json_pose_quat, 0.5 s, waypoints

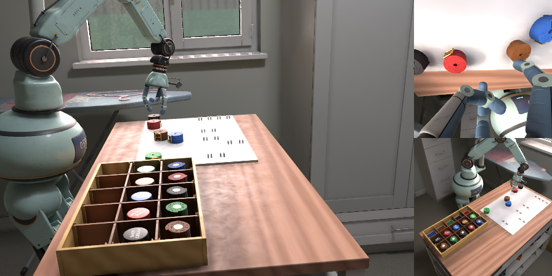R 327 277 105, -23 -20 -95, -38 -89 27, 54, tips 0 28 103, 59 34 146, -8 5 146. Base. Camera 441 -1333 475, 6 95 -30, 100 -8 -4
{"arm": {"position": [0.327, 0.277, 0.105], "rotation": [0.121, 0.967, -0.206, -0.091], "gripper": 0.054, "thumb": [0.000, 0.028, 0.103], "index": [0.059, 0.034, 0.146], "middle": [-0.008, 0.005, 0.146]}, "base": [0.000, 0.000, 0.000]}

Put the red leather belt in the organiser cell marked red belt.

{"arm": {"position": [0.301, 0.354, 0.093], "rotation": [0.128, 0.983, -0.112, -0.076], "gripper": 0.055, "thumb": [0.000, 0.029, 0.102], "index": [0.058, 0.034, 0.146], "middle": [-0.009, 0.005, 0.146]}}
